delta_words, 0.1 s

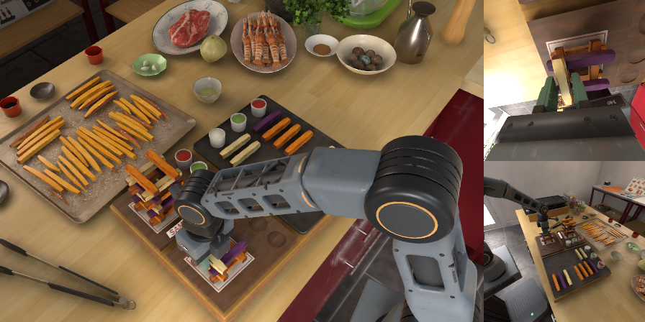R -70 808 425, 0 100 0, 70 0 72, 26. Camera 930, 0 78 63, 100 1 0

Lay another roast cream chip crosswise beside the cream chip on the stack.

R right 2 up 21 away 6 ccw 3
